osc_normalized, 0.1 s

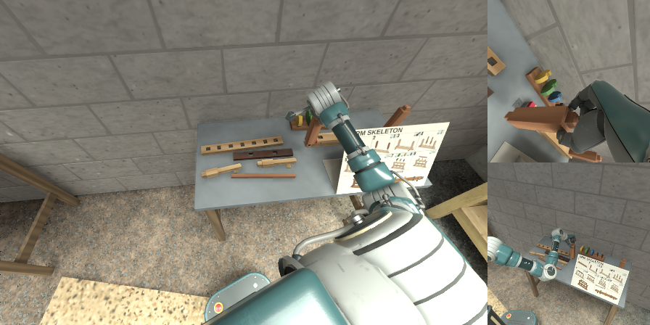R 493 -555 252, -16 -47 -87, 95 -32 0, 18, tips 15 23 124, 15 67 125, 7 45 64, -10 42 57, -22 42 51. Base. Head -27 56. Camera 116 -38 788, 50 -25 -83, -45 -89 0

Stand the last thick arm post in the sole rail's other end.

[0.032, -0.139, 0.005, 0.002, 0.005, -0.017, 0.93, 0.000, 0.000, 0.000, 0.000, 0.000, 0.000, 0.000, 0.000, 0.000, 0.000, 0.000, 0.000, 0.000, 0.000, 0.000, 0.000, 0.000, 0.000, 0.000, 0.000]
